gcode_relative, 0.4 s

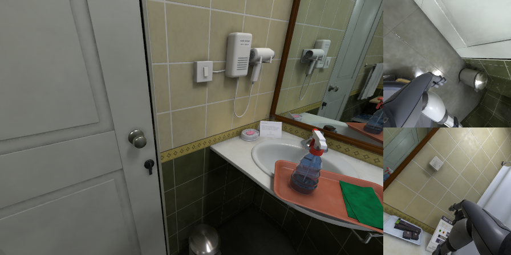R 290 -704 1129, 39 -59 -71, 38 -60 71, 72, tips 15 -12 123, 16 105 124, 6 44 75, -10 40 66, -22 39 60. L 259 243 484, 69 -70 -20, -22 -46 86, 96, tips 15 12 123, 21 -106 124, 4 -106 125, -13 -107 122, -28 -104 102. Base. Head 9 25. Camera 139 15 1313, 90 15 -42, 16 -99 0

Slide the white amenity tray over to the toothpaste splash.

T1 G91 G1 X-0.2 Y-0.8 Z0.2 A0.0 B0.0 C0.0 S71.9
T2 G91 G1 X0.6 Y-0.6 Z0.0
M100 (base) 113.2 -6.8 -7.0
